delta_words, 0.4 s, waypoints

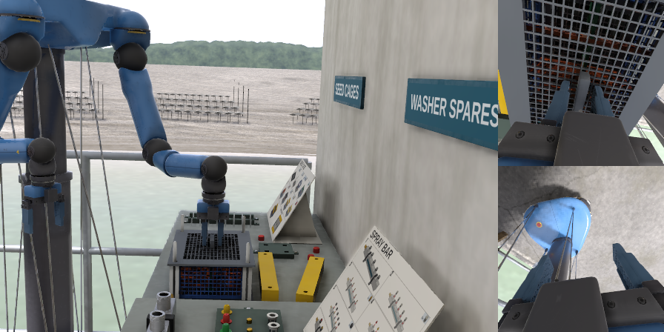R -589 464 1519, 0 100 0, -55 0 -83, 94. L -93 502 1542, 0 100 1, -100 0 -6, 36. Base. Camera 1459, 1 17 99, 100 -4 0

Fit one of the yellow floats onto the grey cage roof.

R right 0 L right 4 up 30 away 6 tipaway 0 B500500500
